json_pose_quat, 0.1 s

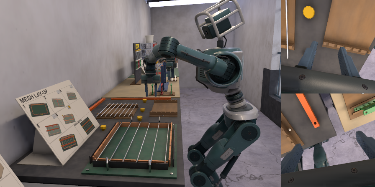R 329 -339 161, -1 -1 -100, -19 -98 1, 110. L 438 68 121, 1 0 -100, -100 0 -1, 44. Base. Camera 272 1407 436, 17 -96 -22, -99 -16 -5
{"right": {"position": [0.329, -0.339, 0.161], "rotation": [0.003, 0.995, -0.097, -0.002], "gripper": 0.110}, "left": {"position": [0.438, 0.068, 0.121], "rotation": [0.003, -0.707, 0.707, -0.002], "gripper": 0.044}, "base": [0.000, 0.000, 0.000]}

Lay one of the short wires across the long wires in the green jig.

{"right": {"position": [0.329, -0.339, 0.160]}, "left": {"position": [0.426, 0.030, 0.125], "rotation": [0.001, -0.707, 0.707, -0.004]}}
